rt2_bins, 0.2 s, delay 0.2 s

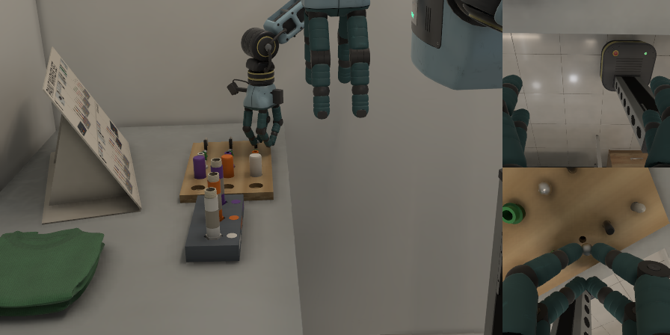R 377 -421 52, 0 0 -100, -54 -84 0, 7, tips 19 -11 131, 19 12 131, -19 7 131, -19 -7 130. L 293 360 377, 0 0 -100, 0 -100 0, 112, tips 19 66 131, 19 -66 131, -19 -66 131, -19 66 131. Base. Camera 362 1048 560, 3 -93 -37, -100 -2 -4

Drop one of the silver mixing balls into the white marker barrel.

0 133 159 139 128 128 128 255 128 128 128 128 128 128 128 128 128 128 128 128 128 128 128 128 128 128 0 128 128 128 128 128 128 128 128 128 128 128 128 128 128 128
